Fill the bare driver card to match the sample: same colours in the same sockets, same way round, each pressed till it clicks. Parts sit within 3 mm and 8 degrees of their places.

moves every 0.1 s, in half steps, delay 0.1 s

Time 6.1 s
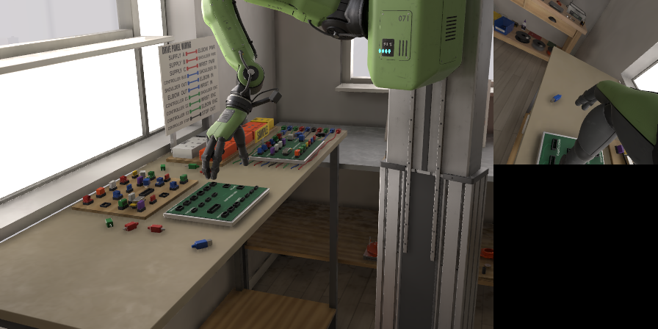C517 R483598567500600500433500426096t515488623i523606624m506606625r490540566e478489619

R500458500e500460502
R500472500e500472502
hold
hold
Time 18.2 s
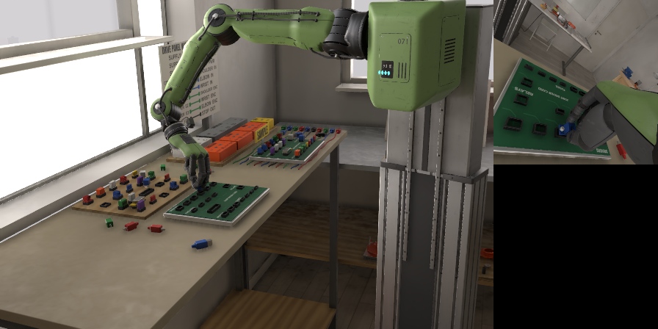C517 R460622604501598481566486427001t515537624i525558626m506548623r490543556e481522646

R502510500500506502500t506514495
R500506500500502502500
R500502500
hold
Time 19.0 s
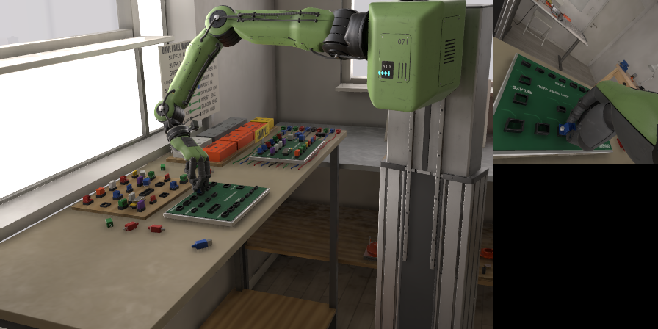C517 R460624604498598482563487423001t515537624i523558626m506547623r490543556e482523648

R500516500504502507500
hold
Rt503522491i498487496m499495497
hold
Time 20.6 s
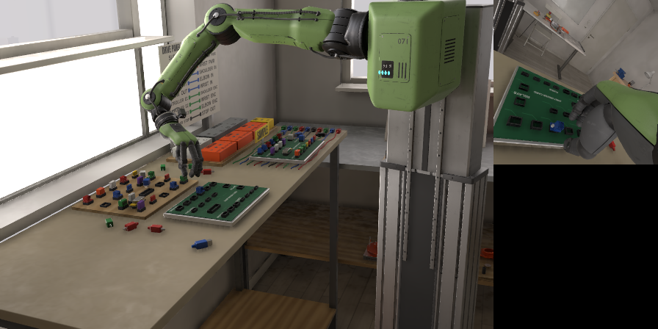C517 R454613610506598479565480427029t515524624i524569626m506567625r490540563e482521647

R446450549505494505500
R456460541505494505500
R466470532505496505500
R478480521505498503500
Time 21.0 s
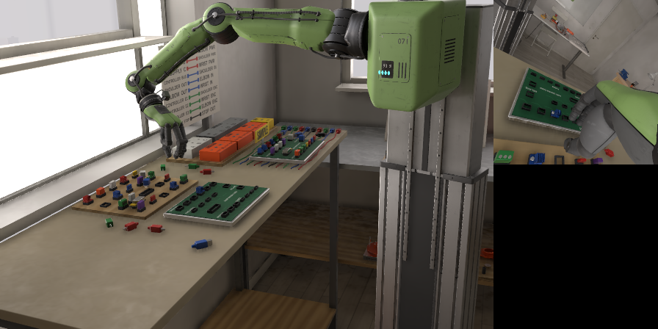C517 R443603620504598482569485429028t515525624i524568625m507569625r490540566e481521644

R484488512
R493494506502500502500
hold
hold
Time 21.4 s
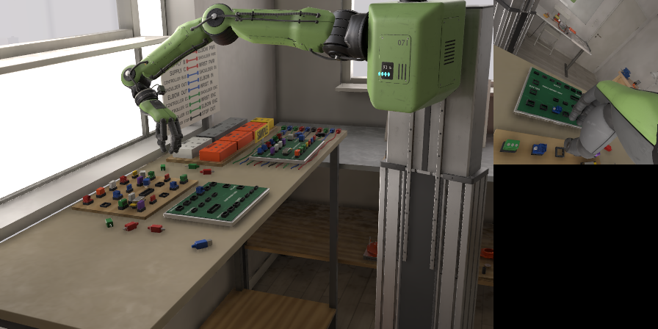C517 R440601622503599484569487429028t515525624i524568625m507569625r490540566e480521643

hold
R500502500
R500510500e500510498
R500524500e500526498
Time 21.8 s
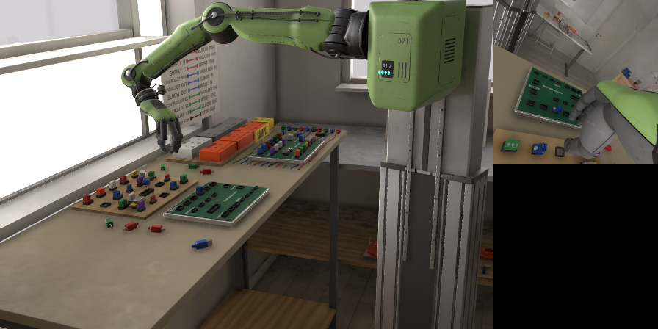C517 R440601622502599485569487429028t515525624i524568625m507569625r490540566e480521643

R500540500e500540500
R500552498e500546500
R500556498e500548500
R500554500e500548500
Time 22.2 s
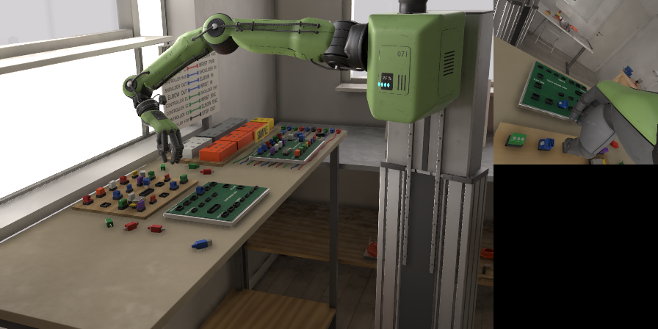C517 R441610622502599485569488429028t515525624i524568625m507569625r490540566e480528643

R498548500e500546500
R498546500e500546500
R498540500e500546498
R498526500e500536498
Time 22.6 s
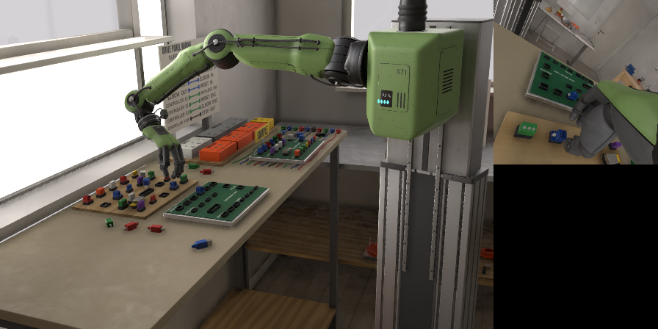C517 R440620622502599485569488429028t515525624i524568625m507569625r490540566e480538643

R500510498
hold
hold
hold
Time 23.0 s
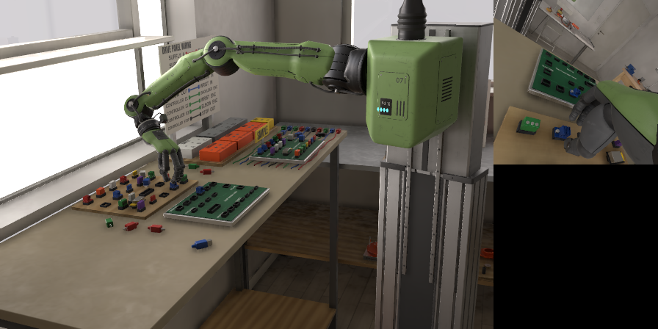C517 R440622622502599485569487429028t515525624i524568625m507569625r490540566e480542643

hold
R500516500503500503500t500504500i500497500m500495500
R500526500503498505500
R502522500t500504500i500497500m500495500
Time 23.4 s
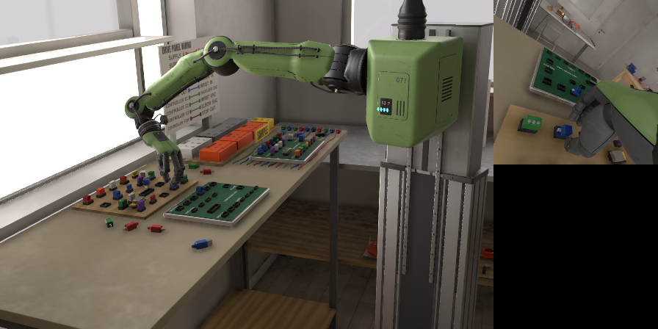C517 R440625622501599486570489429024t515527624i524567625m507566625r490540566e480542643

R500508500500500502500t500504500i500497500m500495500
Ri500497500m500495500
Rt500503500i500497500m500495500
R500494500t500503500i500497500m500495500
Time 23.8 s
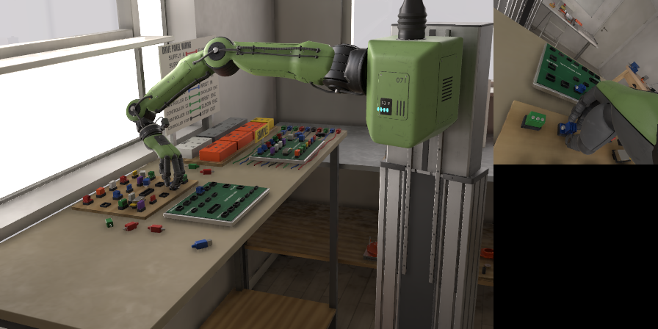C517 R440626623500599486570490429015t515531624i524563625m507560625r490540566e480543643

R500488500500500498500t500504500i500497500m500495500
R500484500499500496500t500504500i500496500m500495500
R500480500499500496500t500504500i500496500m500494500
R500472498497500495500t500502499i500499500m500499499
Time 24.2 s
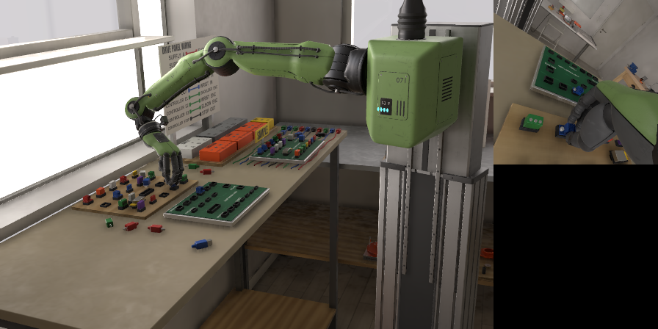C517 R440624623502599486570489429007t515535624i524560625m507554626r490540566e480543643

R503466493494500493500t501508497i499497499m499497498r500500499
R507466478496500491500t502514494i498494497m499496496r500500497
R515472456498498490500t502515495i498492497m499495497
R523482429500498490500i498490497m500496498r500500497
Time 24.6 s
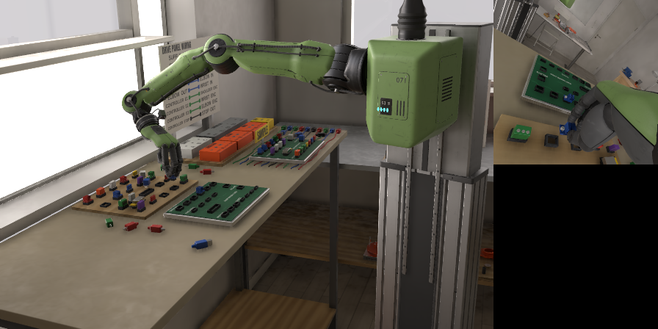C517 R441618620507598483569483430002t515538623i524561625m506550623r490540564e480541642

R529492409500498492500t502512496i499489496r500500497
R533498402503498495500
R534500404506498499500r500501497
R533500411509498502500
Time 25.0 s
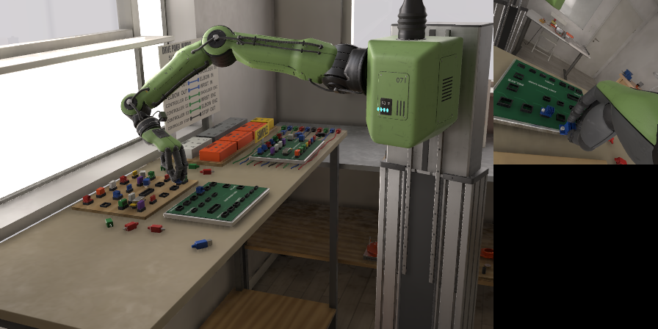C517 R447616601512598485569481431001t515539623i525560625m506549623r490540560e479535638

R531504421509498504500
R523514446508500506500r500501498
R516526470504504507500
R508528488501504506500
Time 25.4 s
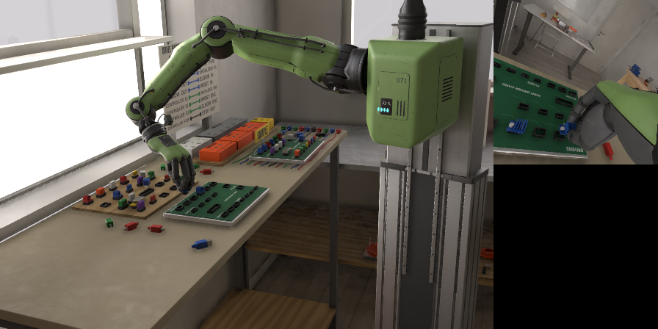C517 R452618588508599492570488430001t515539623i525560625m506549623r490542558e479529631

R502520498501504504500t502507498i498492497m500499500r500501498
R500510498
R500504498500500502500
Rt503509498i498492498
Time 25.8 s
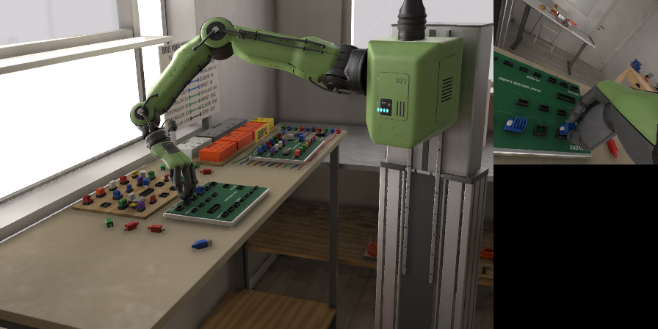C517 R453622587506600492569490428002t515538623i524560625m506549623r490543555e478530630

hold
hold
R500500502504506499500t502510497i498490497m500498500
R500500502505510497500
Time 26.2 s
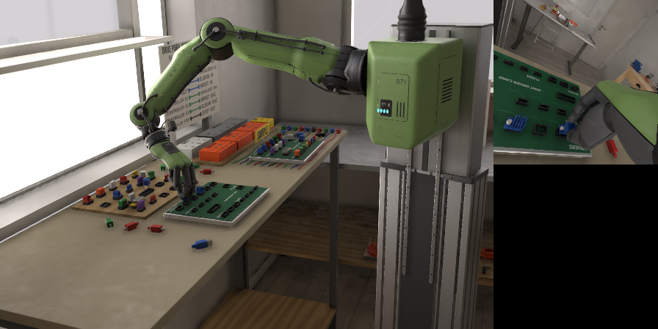C517 R453622587505600492569491428002t515538624i524561626m506549624r490543555e478530630

R502504502
R500508502502502500500
R500506500
Rt502511497i498490497m500498499
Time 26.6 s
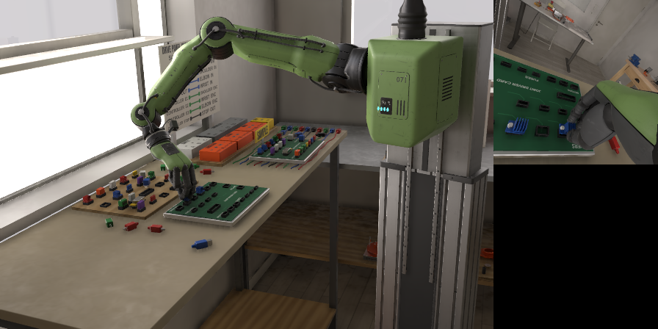C517 R453622587506600495566492425001t515538624i524560626m506549624r490543555e478529630

Rt502513495i498489496m500497498
Rt503515495i498488496
Rt503516494m499497498
R500500500
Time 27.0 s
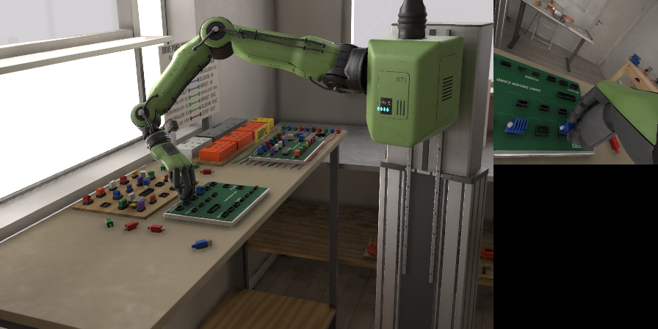C517 R453623587506600495566492425001t515538624i524560625m507548624r490543555e478529630

R500498500
R500496500
R500494500498500498500
R500494500
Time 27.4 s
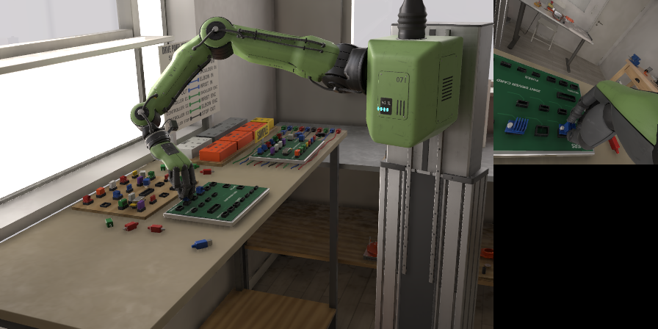C517 R453622587506600495566492425001t515538624i524560626m506548624r490543555e478529630

hold
hold
hold
Rt503514495i497487495m500498499
hold
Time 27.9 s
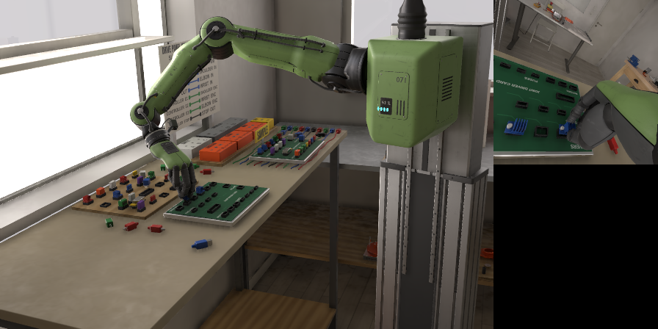C517 R453621587507600494566491425001t515538624i524560626m506548624r490543555e478529631

R500502498498500502500
R500504498497498503500
R500506498498498502500
R500508498500500502500
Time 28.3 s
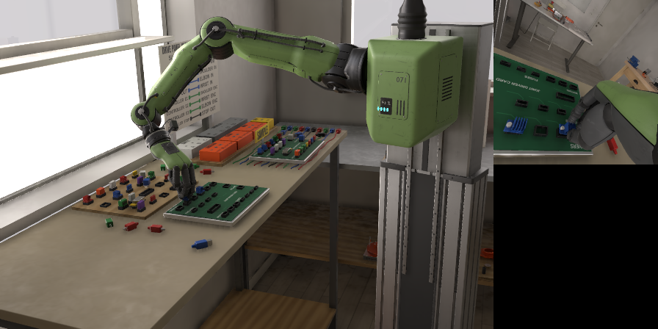C517 R453622587505600493567491426001t515538624i523560626m506548624r490543555e479529631

R500506498500500502500
hold
hold
hold
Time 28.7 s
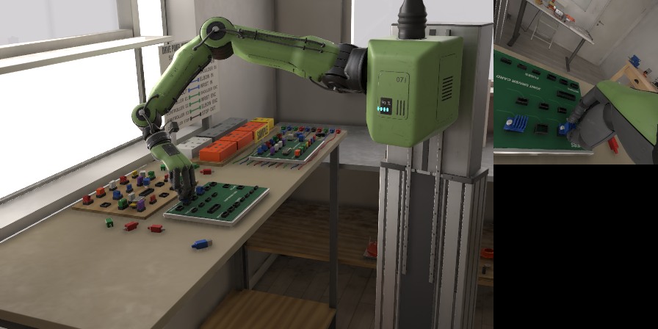C517 R452623587504600493567492426001t515538624i523560626m506548624r490543555e478530631

hold
R500504500t503519493i498484494m500496498
R500510502500500502500t504520492
R500514502501502504500i497483494m500495498
R500514500t504520492
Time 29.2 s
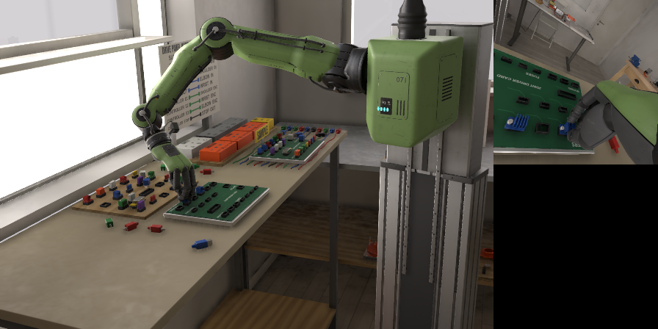C517 R452624587504600493567493426000t515539624i525560626m506548624r490543555e478530631

R500514502
hold
hold
R500508500t502511496i498491497m500498499
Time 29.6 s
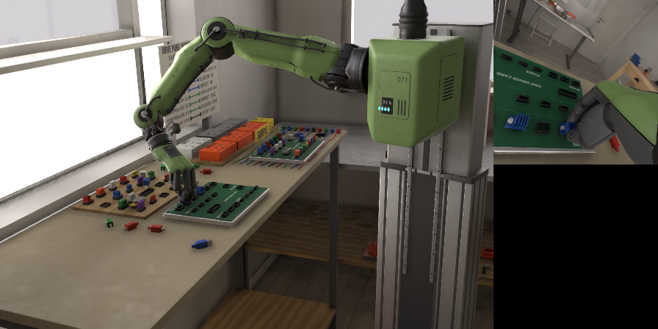C517 R452624587502600493566494426000t515539624i524560626m506547624r490543555e478530631

R500504500500500498500t499500500i500499500m500500501
Rt500499500i500501500m500502500
Rt500498500i500503500m500503500
Rt500497500i500504500m500505500
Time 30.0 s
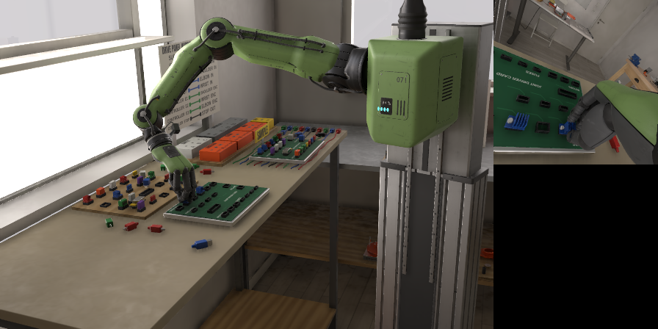C517 R452624587503600493566493426003t515537624i524561626m506548624r490543555e478530631

Rt500492500i500507500m501512501r500499503
R502500500m500517501r500498506
Ri499501499m500512501r500497507
Ri499498499r500499506
